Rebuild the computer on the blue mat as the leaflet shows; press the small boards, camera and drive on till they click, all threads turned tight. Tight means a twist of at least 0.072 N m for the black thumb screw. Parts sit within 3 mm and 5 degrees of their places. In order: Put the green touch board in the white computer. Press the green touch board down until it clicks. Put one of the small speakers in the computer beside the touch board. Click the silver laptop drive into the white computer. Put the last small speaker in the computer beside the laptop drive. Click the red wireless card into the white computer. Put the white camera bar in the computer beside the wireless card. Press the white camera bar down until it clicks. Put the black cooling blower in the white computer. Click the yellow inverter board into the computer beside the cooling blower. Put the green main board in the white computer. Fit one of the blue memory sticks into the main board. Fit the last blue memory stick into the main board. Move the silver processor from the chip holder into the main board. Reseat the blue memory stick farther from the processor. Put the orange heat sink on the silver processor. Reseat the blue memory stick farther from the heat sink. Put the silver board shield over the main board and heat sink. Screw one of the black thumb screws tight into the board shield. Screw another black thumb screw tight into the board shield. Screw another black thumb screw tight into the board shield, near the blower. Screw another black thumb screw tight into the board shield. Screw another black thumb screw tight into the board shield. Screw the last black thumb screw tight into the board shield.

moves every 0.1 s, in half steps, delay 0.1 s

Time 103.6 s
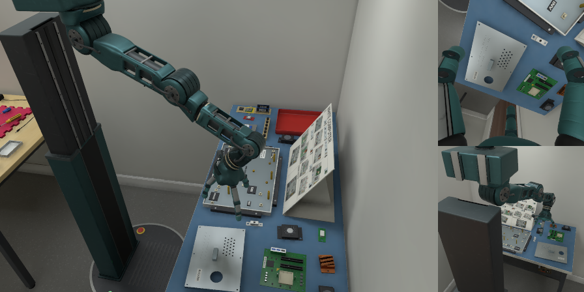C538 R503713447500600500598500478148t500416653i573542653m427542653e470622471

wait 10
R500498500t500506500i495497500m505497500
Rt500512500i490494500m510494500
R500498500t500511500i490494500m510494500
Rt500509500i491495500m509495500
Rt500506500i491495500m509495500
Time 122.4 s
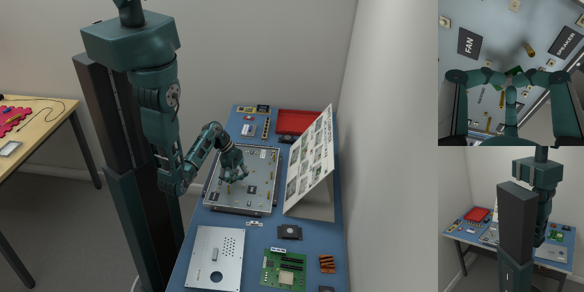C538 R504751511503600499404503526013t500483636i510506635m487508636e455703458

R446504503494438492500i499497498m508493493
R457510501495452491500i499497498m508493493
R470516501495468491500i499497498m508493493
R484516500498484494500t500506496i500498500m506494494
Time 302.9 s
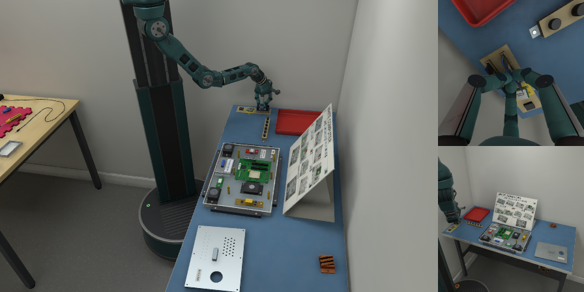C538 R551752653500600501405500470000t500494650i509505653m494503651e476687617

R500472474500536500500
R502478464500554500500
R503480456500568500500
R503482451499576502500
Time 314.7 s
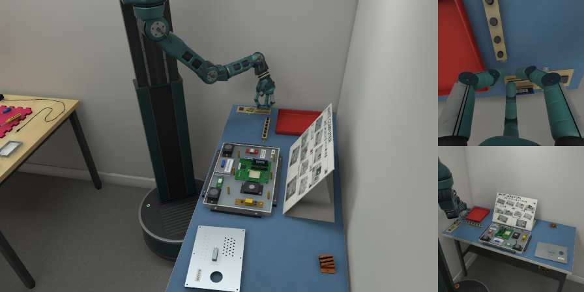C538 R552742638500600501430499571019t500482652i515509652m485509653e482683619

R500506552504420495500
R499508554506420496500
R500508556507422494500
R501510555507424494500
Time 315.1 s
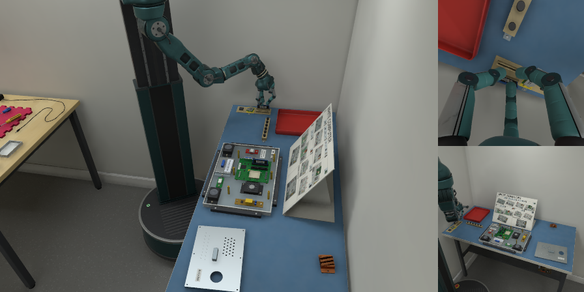C538 R552743649500600504403499522019t500482652i515509652m485509653e477686618

R503512551509432493500
R503514545509444493500
R502522531509460495500
R501526520506474496500
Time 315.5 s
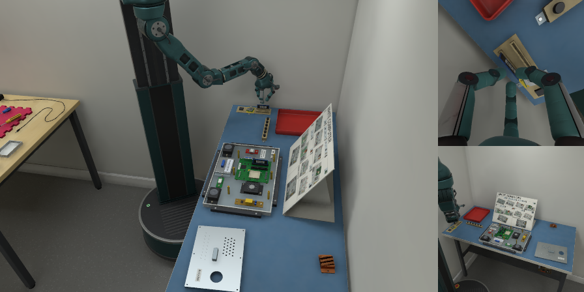C538 R552746659502600509403504478019t500482652i515509652m485509653e476687617

R501518509
R498508504
hold
hold
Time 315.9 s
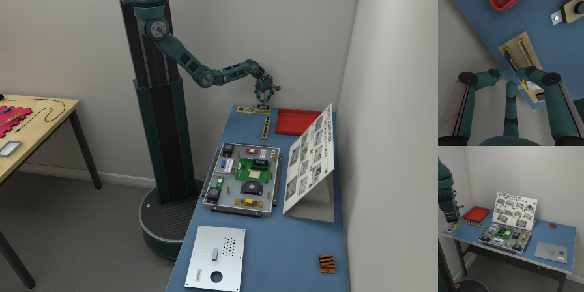C538 R552749661502599511405506470019t500482652i515509652m485509653e477687617

R500510500
R502520501
R502524501
R502520501t500502500i498499500m503498500
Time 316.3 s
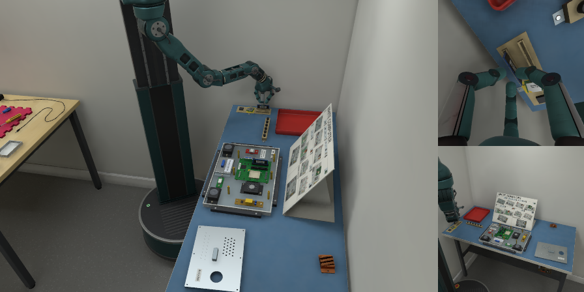C538 R552752661502599512405506470019t500482652i515509652m485509653e477687618

R500516500t500505500i496498500m505497500
R498512499
R498506499t500505500i496497500m505497500
Rt500505500i496497500m505497500
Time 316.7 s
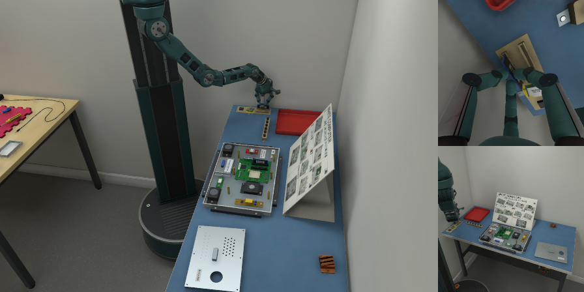C538 R552755661502599512405506470010t500487652i512507652m489506653e478686618

Ri496497500m505497500
Rt500505500i500500499m506497499
Rt500505500i500500499
Rt500506500m502499499
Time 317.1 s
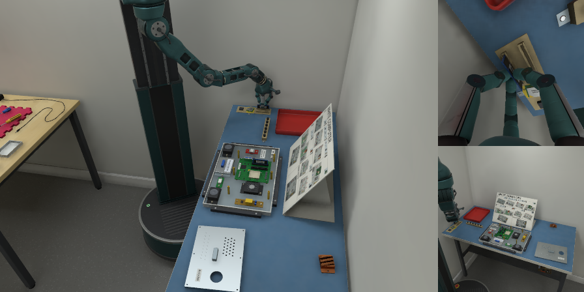C538 R552755661502599512405506470004t500491653i512507653m492504654e477686618

Rt500511493i482489490m517490489
Rt500522484i468481476m530483474
Rt500530475i460477462m538478460
Rt500529477
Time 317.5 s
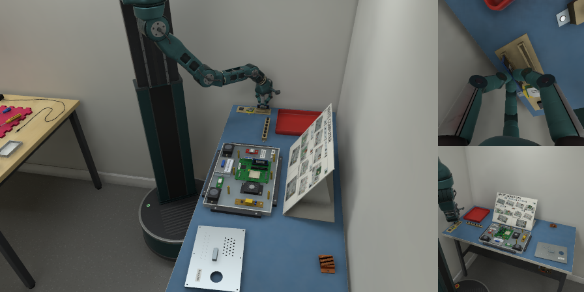C538 R552755661502599511405506470000t500494652i510506652m495503652e477686618

Ri462478464m537479462
hold
R501498503
hold
hold
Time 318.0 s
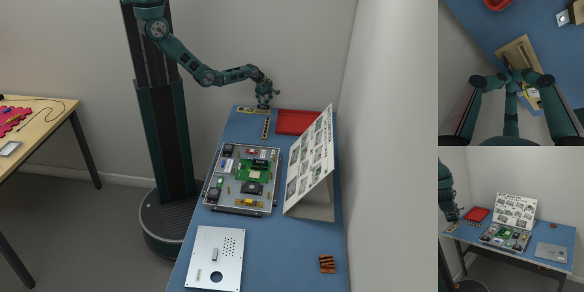C538 R552755661502599511405506470000t500494651i509505652m495503652e477686618

hold
R499482502
R501466498500504500500
R499464487499518502500
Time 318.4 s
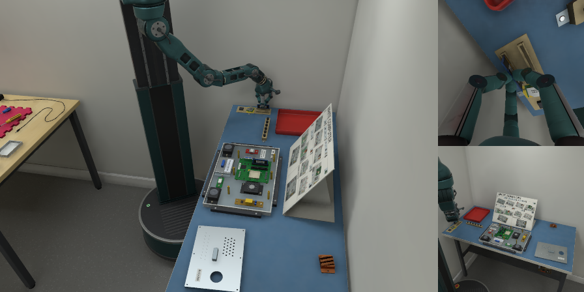C538 R552754661502599511405506470000t500494651i509505652m495503652e477686618

R497476471496534505500
R499482456492550508500
R500484448492564510500
R501486444491574507500
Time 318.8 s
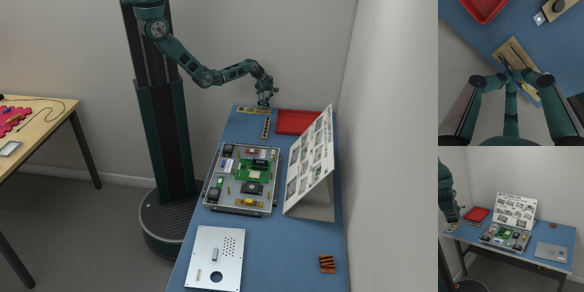C538 R552748656502600509400503491000t500494651i509505652m495503652e476687617

R502486442491580505500
R502486442491582505500
R504488443494584504500
R503490445497584503500
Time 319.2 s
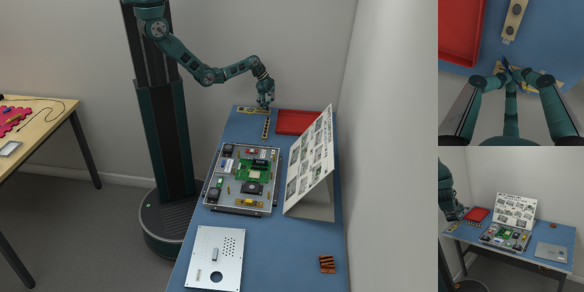C538 R552745645501600504410499544000t500494651i509505652m495503652e478685618

R504496448497582503500
R505500450498582504500
R505506450498582504500
R506508448498584504500
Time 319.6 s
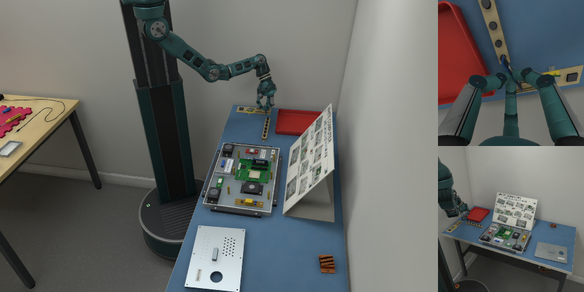C538 R553744634500600502450498587000t500494651i509505652m495503652e485680619

R508506445499582502500
R511500437499582497500
R513496427500582496500
R515492422501584492500
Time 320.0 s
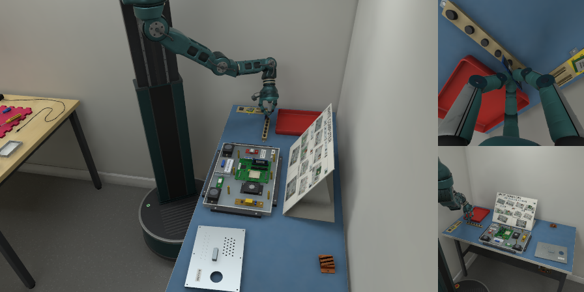C538 R555745622501600501507498600000t500494651i509505652m495503652e496671617

R516492420501582487500
R514496424502580486500
R512502429502582486500
R507510436504582484500
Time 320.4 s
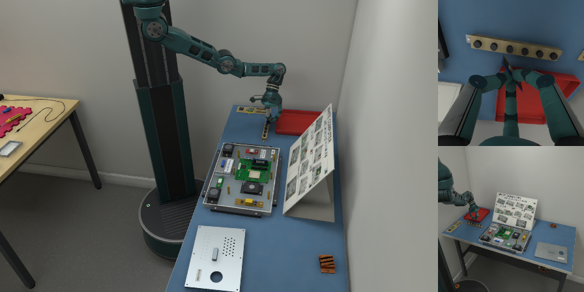C538 R559744606509600500560495580000t500494651i509505652m495503652e502666608

R504516443504580484500
R499522445506580485500
R500520448510580487500
R496520446515582491500
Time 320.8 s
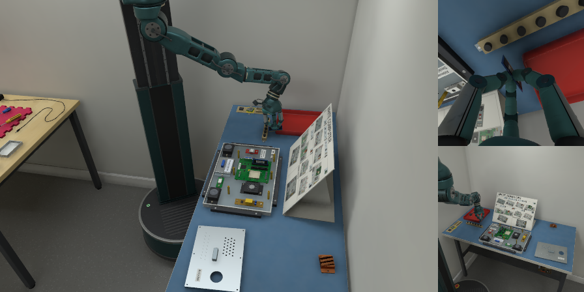C538 R560747594519598494593484534000t500494651i509505652m495503652e503666599

R497512445516582494500
R496502442516580498500
R494492441517580501500
R493482439517580505500
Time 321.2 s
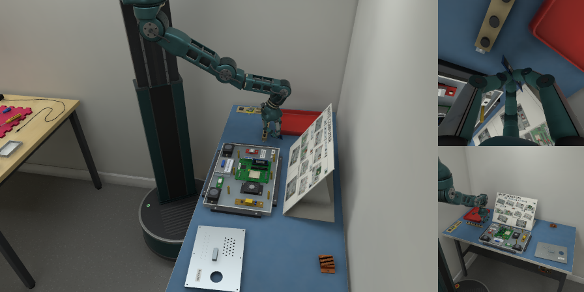C538 R559750583520598493595479476000t500494651i509505652m495503652e503666588

R490478435518580508500
R487478436518580509500
R480484438515580511500
R472490441512580512500
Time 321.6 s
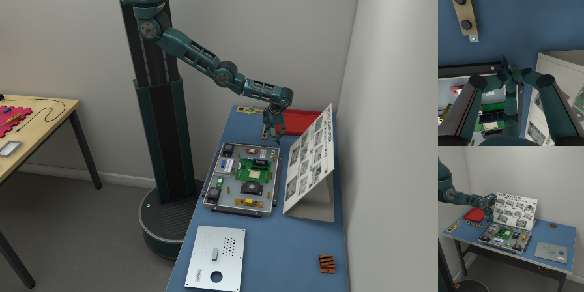C538 R557746570512599496566489426000t500494651i509505652m495503652e502665575

R469494444511580511500
R466494445510582508500
R468490446507582505500
R469482448504582502500
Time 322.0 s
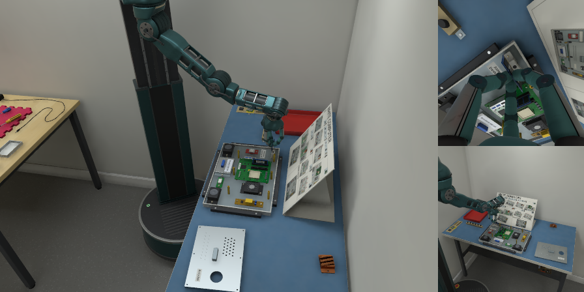C538 R551744559503600500515500401000t500494651i509505652m495503652e493672567

R473476450501582498500
R473474450502584496500
R472478452502582494500
R470490451504582495500
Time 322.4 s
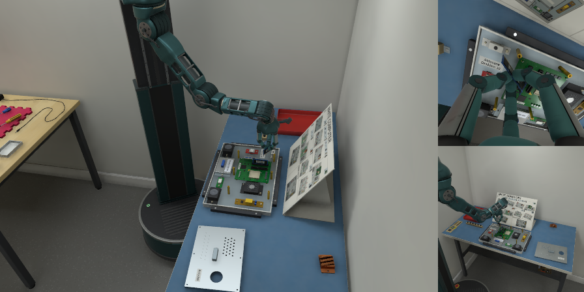C538 R545740548504600501458502409000t500494651i509505652m495503652e479684565

R470504451507580499500
R471518455509574504500
R473526461510564506500
R479534467509550510500
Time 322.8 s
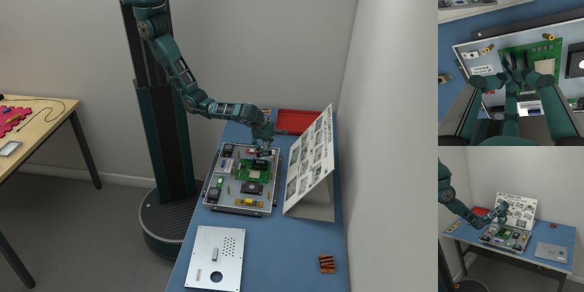C538 R540740538505600503416506446000t500494651i509505652m495503652e469690566

R484536476506534511500
R492528488503518508500
R497518497
hold
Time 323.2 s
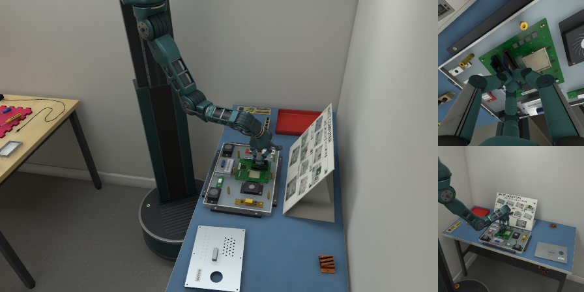C538 R536746533500600508404502471000t500494651i509505652m495503652e468690565

R500504500
hold
R500500500
hold
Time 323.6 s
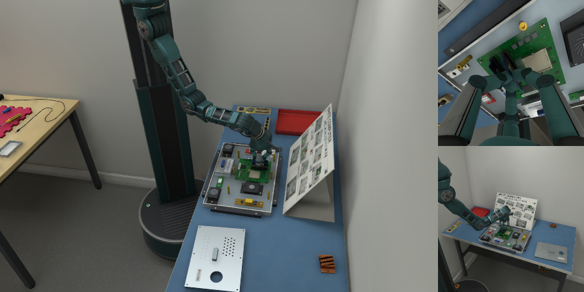C538 R536747533500600507404502471000t500494651i509505652m495503652e468690565

hold
R499502502494500498500
R498502504490500494500
R497504503486500492500
R497502501486502492500
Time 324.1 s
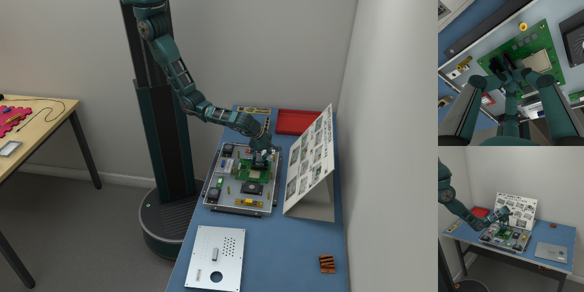C538 R536748533502600504404503471000t500494651i509505652m495503652e466692567

R497506501491502496500
R499508502
R498506499
R496504500
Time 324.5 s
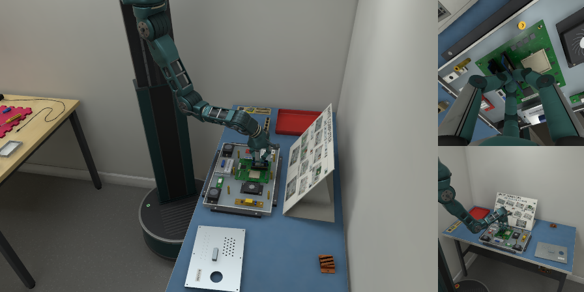C538 R536749534505600497404504471000t500494651i509505652m495503652e463694570

R497504501500500504500
R502504501501500509500
R504506500502500510500
R504508500503500508500
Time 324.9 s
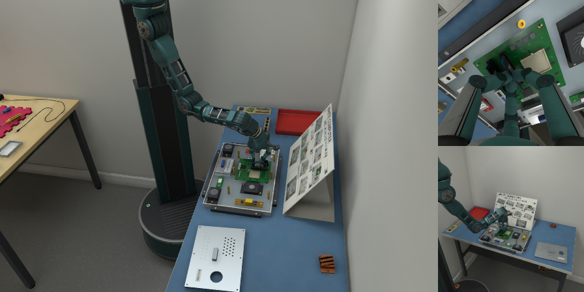C538 R535750534502600497404501471000t500494651i509505652m495503652e464693570

R503506499
hold
hold
R500502500
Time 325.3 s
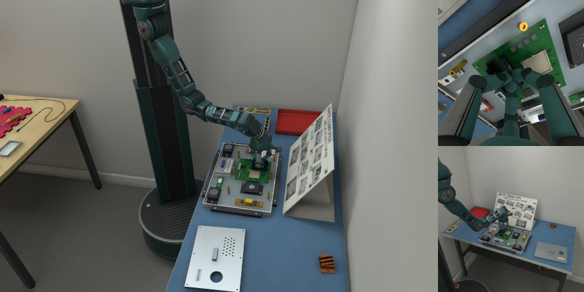C538 R536751533499600499404498471000t500494651i509505652m495503652e467692568

hold
Rt500525481i465480468m533481467
R500500500t500513491i478487484m519489484
R500498500t500497499i496498497m500500497
Rt500491501i503502500m492504500
Rt500492502i504502500m492505501
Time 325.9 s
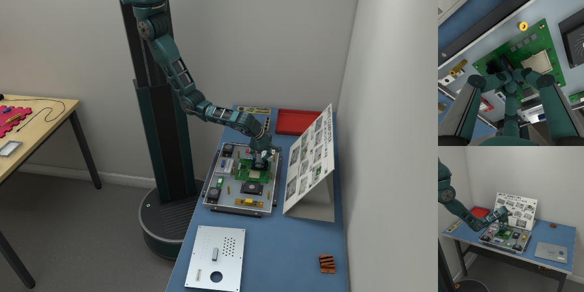C538 R536751533499600499404498471000t500493651i510506652m494503651e467692568

Rt500493502m492505502
R500492500t500497501m496502501
R500480500t500499500m499500500
R500476500t500501500i499500500
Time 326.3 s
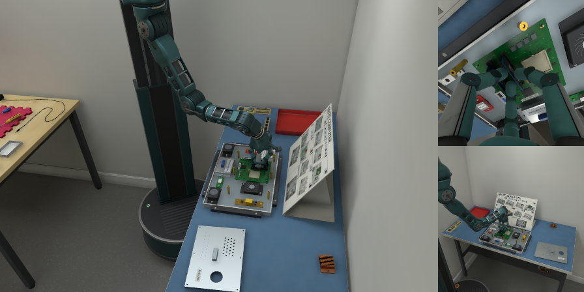C538 R536750533499600499404498471015t500484653i513508652m486508652e466692568

Rm501499500
hold
R500500500
hold
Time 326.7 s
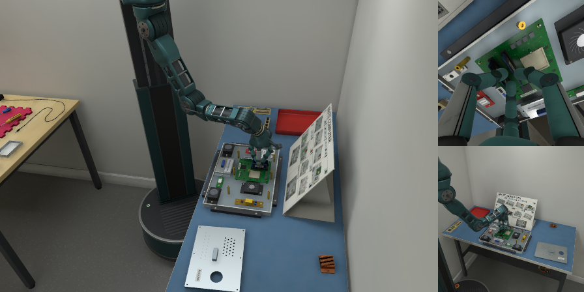C538 R536747533499600499404499471013t500485653i513507652m487508652e466692568

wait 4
Rt500496501i503502501m497502501
Rt500480506i517510506m483510506
Rt500458506i539522506m461522506
Rt500444500i552530500m448530500
Rt500451495i545526495m455526495
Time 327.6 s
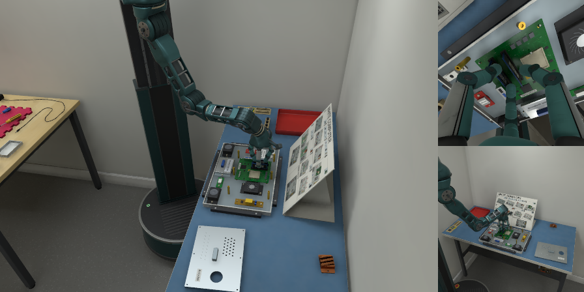C538 R536747533499600499404499471050t500466658i528516658m472516658e467692568

R499502502t500469493
Rt500486496
Rm496502498
hold
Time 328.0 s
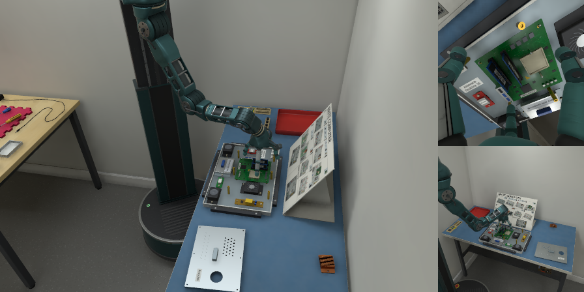C538 R536747533499600499404498471148t500417653i572541653m428542654e467692568

hold
Rt500501500
R502494505500492500500t500509500i496497500m505497500
R510482513501480498500t500513500i491495500m510494500
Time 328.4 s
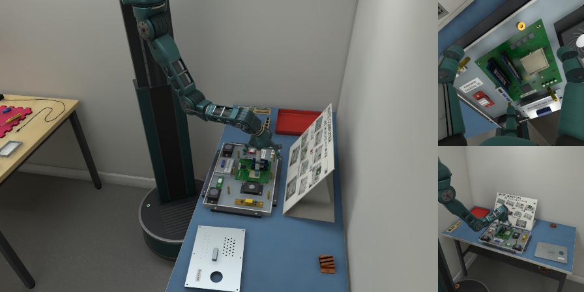C538 R536747533499600499404499471148t500415652i573542653m427542653e467692568

R517474522502464496500t500512500i491495500
R521478533503450497500t500508500i491495499m509495499
R524486542503436499500t500505500i491495499m509495499
R524492551500426500500t500504500i491495500m509495500
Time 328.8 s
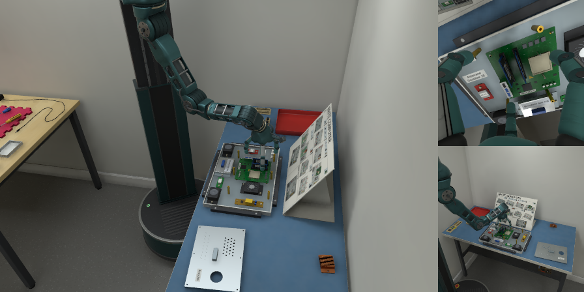C538 R539743537501600499413500450127t500429653i563536653m438536653e469690567

R525496556500420500500t500505500i490494500m510494500
R521500559499420502500t500507500i489494500m511494500
R519504560501420503500t500508500i490494500m510494500
R516508561500418500500t500508500i490494500m510494500
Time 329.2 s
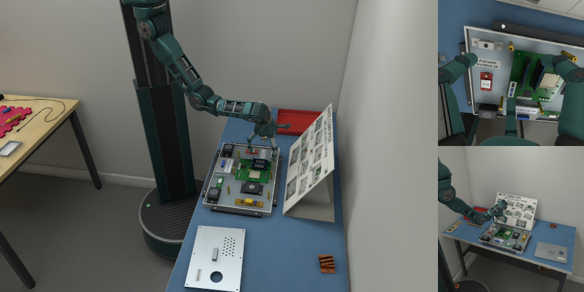C538 R543742548501600499452500412104t500436653i551529653m450529652e478685567

R516510561501418498500t500508500i490494498m510494497
R518514561499420497500t500508499i490494494m510494493
R520514560497420497500t500508500i490494490m510494490
R520516562495420496500t500509500i489494486m511494487
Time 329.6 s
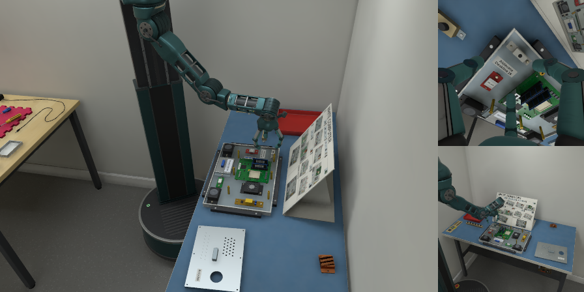C538 R547744561502600499508499400078t500446653i538522650m463522650e487679570

R517516563495418496500t500512494i492495489m504498493
R515518563494418493500t500512490i497498493m503498494
R513516562494418493500t500511487i498499498m502499497
R511514563493420495500t500510491i498499499m501499498
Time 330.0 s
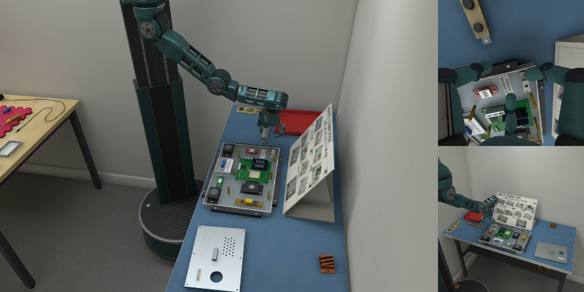C538 R551748574506600498561494421053t500460647i527516637m471517638e496673577

R509510562493420495500t500509499i491495496m507496496
R505508561494420498500t500496504i499500500m501499500
R502502559494418498500t500498500
R500498556496418500500t500501495
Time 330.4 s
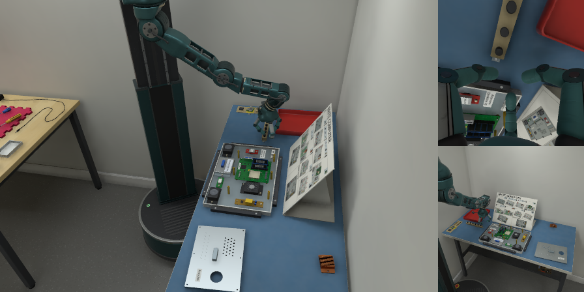C538 R553751586511599498594489467040t500469642i522513634m476514635e501669587

R499498556495420502500t500508494i493496497m508495496
R498494558494420504500t500500498i501501501m499500500
R495494559494418504500t500504497i497498499m503498499
R493494558495418507500t500499499i505503502m495503502
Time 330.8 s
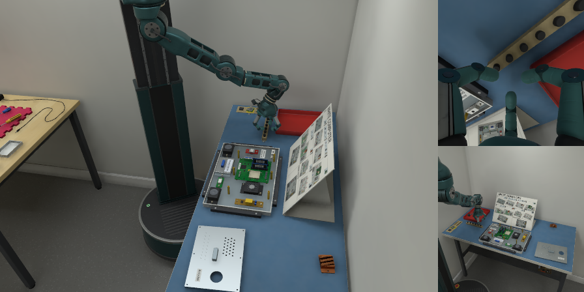C538 R553750598510600501596490525036t500471637i522512634m479512634e502667598

R491494559495420507500
R488492560495420507500
R486492559496420505500
R484490558497418503500
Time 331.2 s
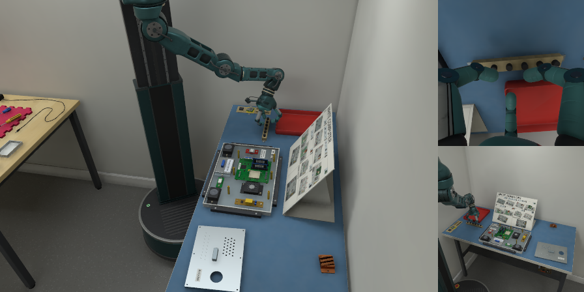C538 R551749610505600502567496574043t500470636i526515636m474515636e499670608

R482490560497418503500
R479492561497420503500
R479494561497420503500
R478498558497418501500
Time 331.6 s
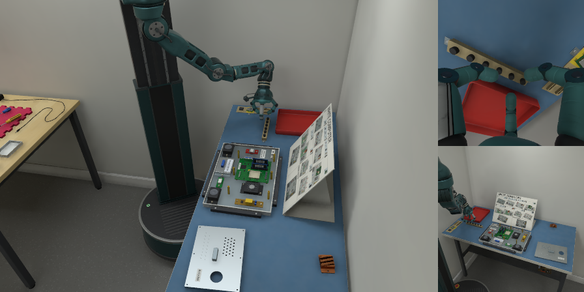C538 R547747622501600501516499599044t500470636i526515636m474515636e489678615

R479500556499418502500
R477502555499418502500
R479504556502420501500
R480508554502418501500
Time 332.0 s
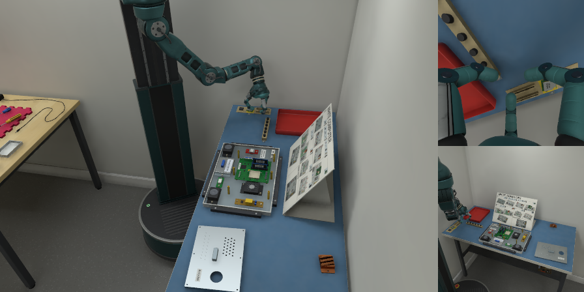C538 R543746634500600500459500591044t500470636i526515636m474515636e478685618

R480510553503418499500
R480512554501418498500
R480514554501420498500
R480514559503420499500
